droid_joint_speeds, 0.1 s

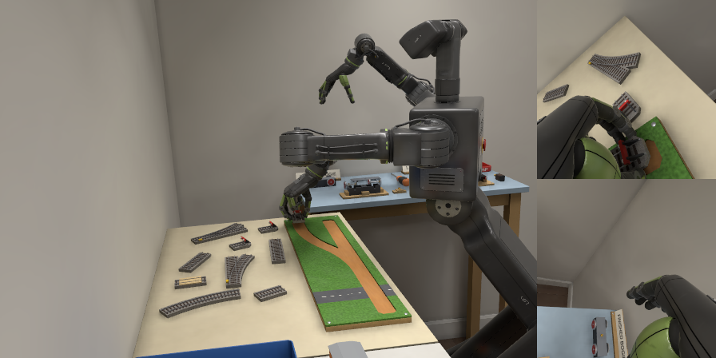R joints 103 68 -58 101 -97 101 -151, 451 -371 360, 0 0 -100, 100 0 0, 96, tips 15 -12 123, 21 106 124, 4 106 125, -13 107 122, -28 104 102. L joints 90 14 -104 105 56 -96 124, 467 31 46, -1 -1 -100, -86 -51 1, 34, tips 15 -23 124, 24 -71 126, 6 -72 125, -10 -41 58, -21 -41 52. Torso joints 409. Base. Camera -134 1477 572, 42 -87 -25, -91 -42 -7

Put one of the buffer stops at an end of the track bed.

[0.00, 0.00, 0.00, 0.00, 0.00, 0.00, 0.00, 0.00, 0.000, 0.000, 0.000, 0.000, 0.000, 0.000, 0.000, 0.000, 0.000, 0.000, 0.000, 0.000, 0.000, 0.000, 0.000, -0.07, -0.12, 0.02, -0.14, 0.02, -0.08, 0.14, 0.80, 0.000, 0.000, 0.000, 0.000, 0.000, 0.000, 0.000, 0.000, 0.000, 0.000, 0.000, 0.000, 0.000, 0.000, 0.000, 0.000, 0.000, 0.000, 0.00]
